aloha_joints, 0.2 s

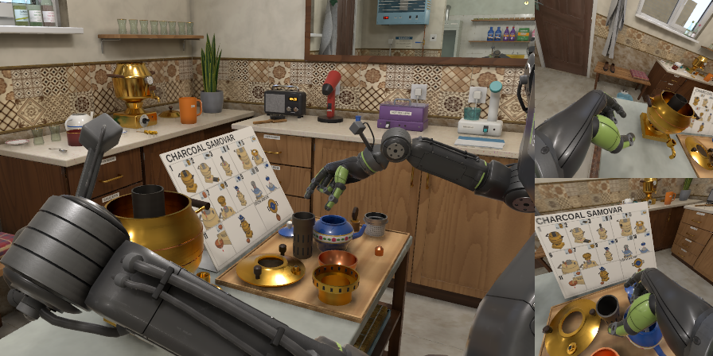R joints -8 37 11 116 29 -58 68, 475 -371 908, 45 45 -77, 70 -72 -1, 52, tips 15 1 125, 15 93 126, 6 43 74, -10 40 66, -22 39 60. L joints 35 34 3 79 76 -74 20, 590 294 1038, 7 -81 -58, -100 -9 0, 20, tips 15 -22 124, 15 -71 125, 6 -43 74, -10 -40 66, -21 -39 59. Torso joints 461. Base. Camera 250 688 1279, 30 -91 -28, -95 -32 0
[0.611, 0.601, 0.047, 1.384, 1.323, -1.287, 0.356, 0.21, 0.015, -0.022, 0.124, 0.015, -0.071, 0.125, 0.006, -0.043, 0.074, -0.010, -0.040, 0.066, -0.021, -0.039, 0.059, -0.145, 0.648, 0.201, 2.019, 0.502, -1.021, 1.193, 0.54, 0.015, 0.001, 0.125, 0.015, 0.093, 0.126, 0.006, 0.043, 0.074, -0.010, 0.040, 0.066, -0.022, 0.039, 0.060, 0.461, 0.000, 0.000, 0.000]

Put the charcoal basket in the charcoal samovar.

[0.611, 0.601, 0.047, 1.383, 1.324, -1.287, 0.356, 0.21, 0.015, -0.022, 0.124, 0.015, -0.071, 0.125, 0.006, -0.043, 0.073, -0.010, -0.040, 0.066, -0.021, -0.039, 0.059, -0.131, 0.621, 0.173, 2.001, 0.462, -0.999, 1.193, 0.54, 0.015, 0.001, 0.125, 0.015, 0.093, 0.126, 0.006, 0.043, 0.075, -0.010, 0.040, 0.066, -0.021, 0.039, 0.059, 0.461, 0.000, 0.000, 0.000]
